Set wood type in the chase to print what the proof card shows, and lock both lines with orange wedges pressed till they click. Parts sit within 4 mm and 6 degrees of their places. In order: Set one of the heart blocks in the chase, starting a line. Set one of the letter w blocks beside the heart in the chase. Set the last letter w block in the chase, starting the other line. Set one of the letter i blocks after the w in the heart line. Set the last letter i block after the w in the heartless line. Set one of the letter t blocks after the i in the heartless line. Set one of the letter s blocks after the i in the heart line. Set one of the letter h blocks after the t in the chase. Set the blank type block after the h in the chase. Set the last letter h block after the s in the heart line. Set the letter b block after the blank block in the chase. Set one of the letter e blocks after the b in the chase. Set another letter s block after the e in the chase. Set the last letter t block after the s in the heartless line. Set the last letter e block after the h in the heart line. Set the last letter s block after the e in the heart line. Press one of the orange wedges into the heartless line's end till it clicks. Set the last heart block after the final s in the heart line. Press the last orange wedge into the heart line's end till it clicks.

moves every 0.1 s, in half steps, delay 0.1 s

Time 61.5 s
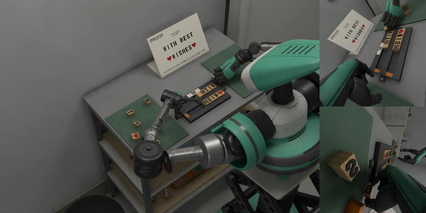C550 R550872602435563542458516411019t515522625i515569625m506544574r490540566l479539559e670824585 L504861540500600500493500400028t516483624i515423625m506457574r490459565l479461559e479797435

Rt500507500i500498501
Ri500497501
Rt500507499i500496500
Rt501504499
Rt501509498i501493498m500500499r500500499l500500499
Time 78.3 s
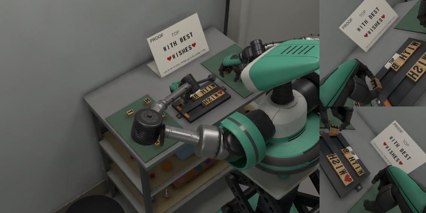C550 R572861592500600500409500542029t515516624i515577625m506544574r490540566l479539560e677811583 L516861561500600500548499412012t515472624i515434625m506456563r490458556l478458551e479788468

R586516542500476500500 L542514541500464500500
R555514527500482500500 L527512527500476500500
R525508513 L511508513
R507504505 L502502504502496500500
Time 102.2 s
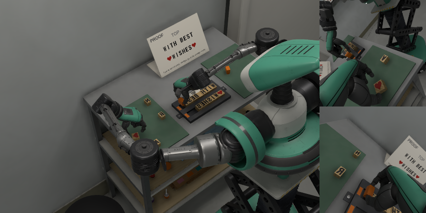C550 R509861557500600500439500579013t515527624i516565625m507545563r490542556l478541551e598809584 L460864518501600500403501474029t515484625i515423626m506457574r490459566l478461559e476805444

hold
hold
R500504504500502500500 L500508498t501498500i500502500
R501508508 L500518498500498500500t501495500i500505500
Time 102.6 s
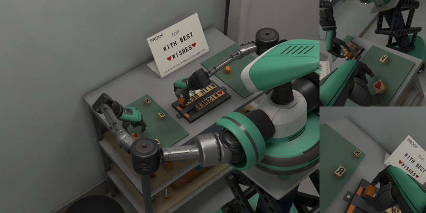C550 R509861557500600500439500579013t515527624i516565625m507545563r490542556l478541551e598809584 L460865517500600500403500474029t515484625i515423626m506457574r490459566l478461559e476805444

R501510506500502500500 L500526498t500495500i500505500
R500510502 L500528500500498500500t500495500i500506500
R500516500 L500520500t500495500i500506500
R500522500 L500512500t500495500i500506500
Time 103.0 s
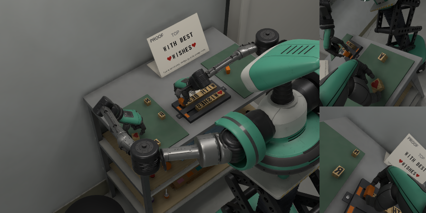C550 R509864558500600500440500580013t515527624i516565625m507545563r490542556l478541551e598810584 L460870517501600500404500473020t515478625i515429626m506457574r490459566l478461559e476807444

R502522500 Lt500495500i500506500
R502518500e500502500 Lt500495500i500506500
R502514500 Lt500499500i500502500
R500512502 Lt500494498i500507498m500500499r500500499
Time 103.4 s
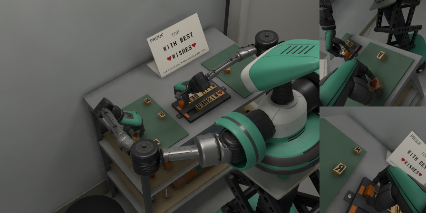C550 R510868558500600500440500580013t515527624i516565625m507545563r490542556l478541551e598811584 L460871517500600500404500473014t515474625i515434626m506457574r490459566l478461559e476807444

Lt500488497i501512496m500500497r500500497l501500498
Lt501484496i502515495
Lm500500497r500500497l501499497
Lt501484496m500500497r500500497
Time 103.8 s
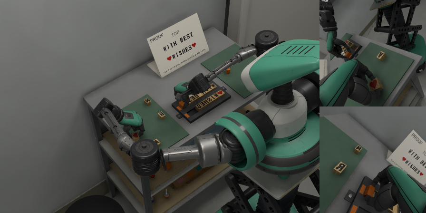C550 R510869558500600500440500580013t515527624i516564625m507545563r490542556l478541551e598812584 L460871517500600500404500473013t515474625i515436625m506457572r490459564l479461558e476807444

Lm500500497r500500497l501500498
R502504500t503522493i503480493r500501500 Lm500500497r500500497l500500498
R502506500t503526491i504476491
R500508500t503527491 Lm500500497r500499497l500500498
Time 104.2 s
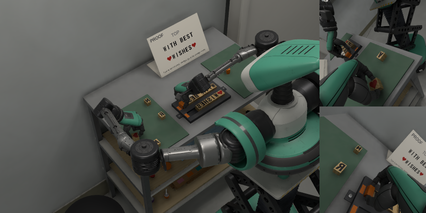C550 R510869558500600500440500580012t515528624i516564625m507545563r490543556l478541551e598812584 L460871517500600500404500473012t515474625i515436625m506456567r490460560l479460554e476807444

R500512500i504475490
R500516500 Lm500500497r500499498l500499498
R500520500
R496522498 Lm500499498r499499498
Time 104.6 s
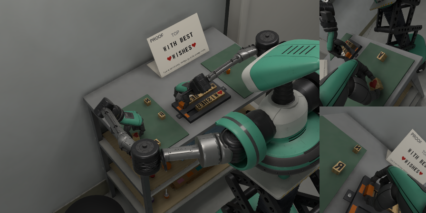C550 R510869559499600500440500580012t517527624i524563625m507545563r490543556l478541551e598812584 L461870517500600500404500473012t515474624i515436625m506456564r490458557l479459552e476807444

R496522498
R496524498 Lm500499499r500499499l500499499
R496526498
R496522498
R496512498
R496504498
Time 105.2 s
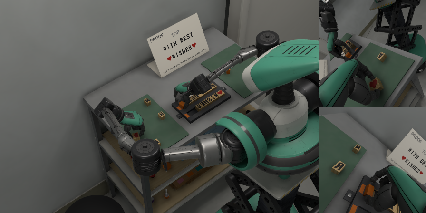C550 R510869559499600500441500580012t517527624i524563625m507545563r490543556l478541551e598813584 L461870517500600500404500473013t515474624i515436625m506455563r490457556l478458551e476807444

R496498498
R496496496
R496496496
hold
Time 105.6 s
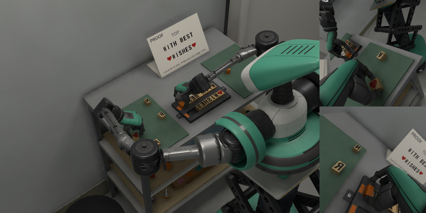C550 R510869559501600500441500580012t517527624i524563625m507545563r490543556l478541551e598812584 L460871517500600500404500473013t515474624i515436625m506455563r490457556l478458551e476807444

hold
R500500500500500500500
hold
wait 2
R500500500500500500500
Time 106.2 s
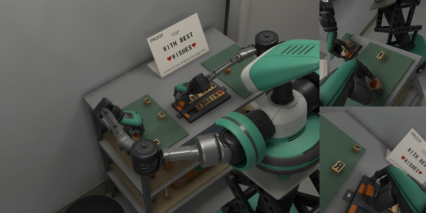C550 R510869559501600500441500581012t518527624i524563625m507545563r490543556l478541551e598812584 L460871517500600500404500473013t515474624i515436625m506455563r490457556l478458551e476807444

hold
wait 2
R498498498500496502500t500520494i495482493 L500490500
R494498495t500506499i498495499 L500480500
Rt500499500i501500500 L500464500
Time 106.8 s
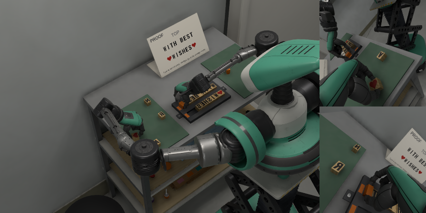C550 R510869559500600500441500581013t517527624i521563625m507545563r490543556l478541551e598812584 L460869517500600500404500473013t515474624i515436625m506455563r490457556l478458551e476806444

R498498500500498500500t502499500i504501500 L504456500500498500500
Rt502499500i503501500 L513462508500488500500
R500492500t502498500i502502500 L528476515500474500500
R500476498t500493499i498508500m500499504r500498502l500499502 L549484526500456500500
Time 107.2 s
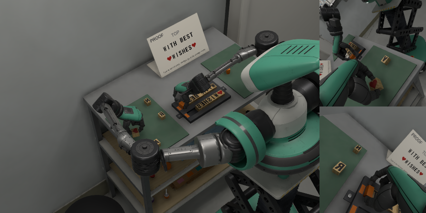C550 R510869559500600500440500580016t517524625i525565625m507545563r490543556l478541551e598812584 L462862518500600500405500468013t515474624i515436625m506455563r490457556l478458551e477805441

R504462502t498490499i496512500m500499506r500499504l501498505 L568486536500440500500
R517466514500504500500t498494500i494509500m500500506r500497505l500499504 L580488541500430500500
R533478530500508500500i494504500m500500506r500499506 L584492542500426500500
R560486557500516500500t499501500i495501500m500499505l500500502e557490531 L582494544502426500500
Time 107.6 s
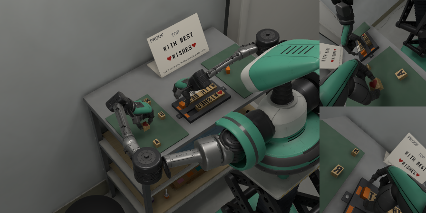C550 R512863560500600500441500581030t516515624i520576626m507544569r490540561l478540555e601810586 L475860525500600499426499432013t515474624i515436625m506455563r490457556l478458551e479805431

R580490578500520500500i496501500m499499504r500501503e580488537 L582496544502426500500
R592492589500524500500r500500502e594490537 L580498541502428500500
R592492589500524500500m500500501l500500502e595494529 L580498541502430500500
R591496587500524498500e596498523 L580500541502432500500
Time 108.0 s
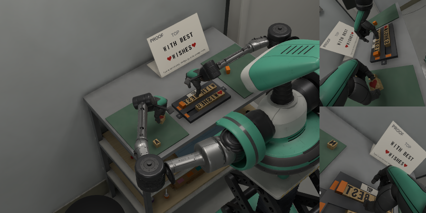C550 R527861576499600500453500588029t515516624i515577626m506543574r490540565l478540557e619808593 L491859534500600499468499405013t515474624i515436625m506455563r490457556l478458551e480805428

R589498587500524498500e595498517 L580502541502432500500e484480549
R590502589500524498500l501500501e597498511 L580504543502430500500
R594502589500524498500e598498503 L580506543500428500500
R594504589500524500500e595500497 L580508543502428500500
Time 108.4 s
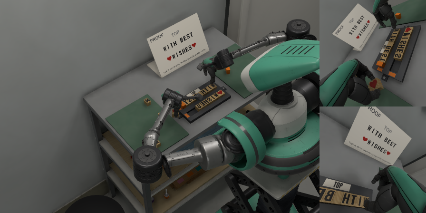C550 R545861593500600500468500595029t515516624i515577626m506543574r490540566l479540559e638808595 L507860542500600499515499401013t515474624i515436625m506455563r490457556l478458551e477801442

R589506585500524500500e587500492 L576510543502430500500
R571510569500518498500 L561514533502442500500
R547508548500512498500 L541510525502460500500
R526508523500506498500 L521508510500478500500
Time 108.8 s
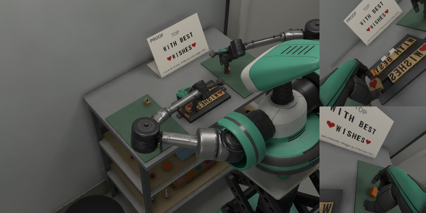C550 R562862609500600500482500598029t515516624i515577626m506543574r490540566l479540559e652808593 L521862549500600500555500416013t515474624i515436625m506455563r490457556l478458551e477798467

hold
L502500498
hold
hold
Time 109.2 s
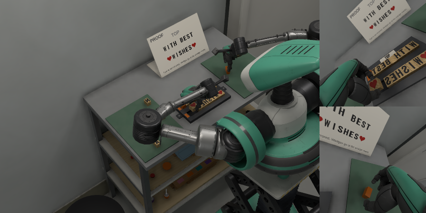C550 R564863611500600500484500599029t515516624i515577626m506543574r490540566l479540559e653809593 L523863550500600500560500420013t515474624i515436625m506455563r490457556l478458551e477799470

R504504504 L498512502
R505508507 L498524504500498500500
R507514509 L498528504
R505518507 L500522502
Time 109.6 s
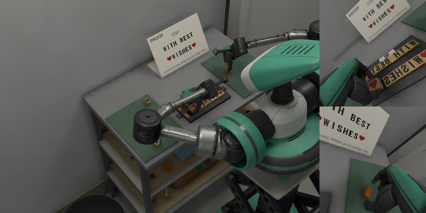C550 R564864611500600500484500599029t515516624i515577626m506543574r490540566l479540559e654809593 L522866551500600500561500420013t515474624i515436625m506455563r490457556l478458551e477800471

R504520504 L502518500
R502520500 L504516500
R500516500 L504512502
R500510500 L506508505
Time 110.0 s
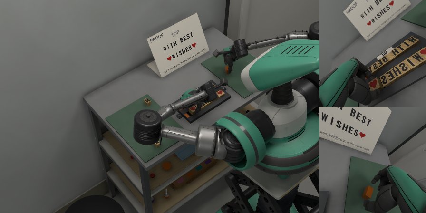C550 R565868612500600500484500599029t515516624i515577626m506543574r490540566l479540559e654811593 L523870551500600500561500420013t515474624i515436625m506455563r490457556l478458551e478802472

R500504500 L506502505
L506500503
hold
hold
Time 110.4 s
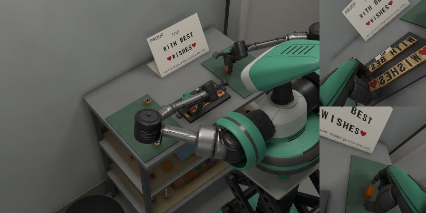C550 R565869612500600500484500599029t515516624i515577626m506543574r490540566l479540559e654811593 L524870552500600500561500421013t514473624i515436625m506455563r490457556l478458551e478802473

hold
Rt500505500i500495500
Lt503484496
Ri500494500
Rt500503500i500494500
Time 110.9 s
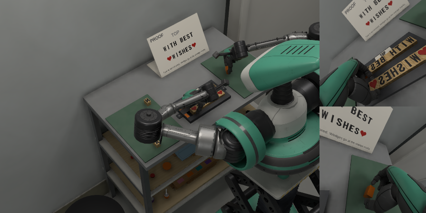C550 R565869612500600500484500599022t515521624i515572626m506543574r490540566l479540559e654811593 L524870552500600500561500420013t515473624i515436625m506455563r490457556l478458551e478802473

Rt500503500i500494500
Rt500503500i500494500
Rt500504500i500494500
Ri500494500
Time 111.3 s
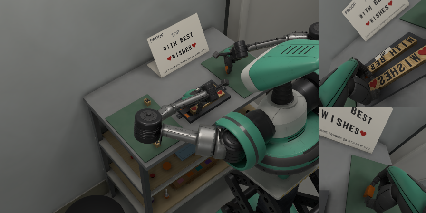C550 R565869612500600500484500599015t515524624i515565626m506543574r490540566l479540559e654811593 L524870552500600500561500420013t515473625i515436625m506455563r490457556l478458551e478802473

Rt500501500i500498499
Rt500504499i501494498
Rt501510498i502489497m500500497r500500497l500500498
Rt501515497i502486496
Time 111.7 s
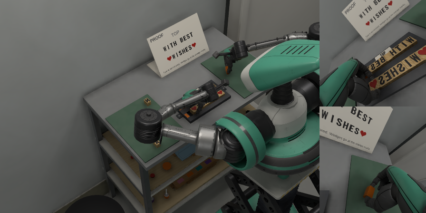C550 R565869612500600500484500599014t515524624i516563625m506543573r490540565l479540559e654811593 L524870552500600500561500420013t515473625i515436625m506455563r490457556l478458551e478802473

Rm500500497r500500497l501500497
Rt501515496i502486495m500500497r500500497
Rt501515496m500500497r500500497l500500498
Ri502486496m500500497r500500497l500500498
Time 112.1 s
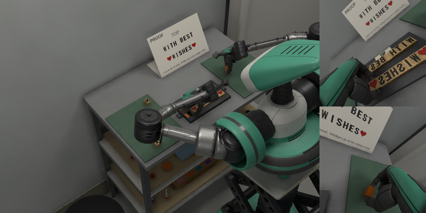C550 R565869612500600500484500599013t515525624i515562625m507544569r490540561l479540555e654811593 L524870552500600500561500420013t515473625i515436625m506455563r490457556l478458551e478802473

hold
R500498500m500500497r500501497l500501498 Lt501488497i502510497
R500490500 L500502500t500496499i500504499
R500480500m500500497l500501498 Lt500501500i500499500
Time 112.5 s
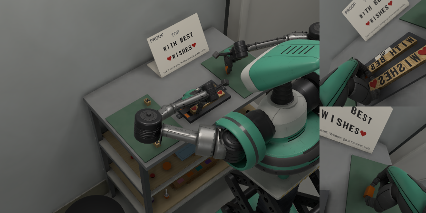C550 R565868612500600500484500599013t515526624i515563626m507544566r491541558l479541553e654811593 L524870552500600500561500420013t515474624i515435625m506455563r490457556l478458551e478802473

R500464500m500500497r499501499l500501498 Lt500501500i500499500
R500456500 L500502500t500502500i500498500
R500464500m500501499r499501499 L500500500t500503500i500498500
R500482500 L500494500t500506500i500493500m500501502r500501501l500501501
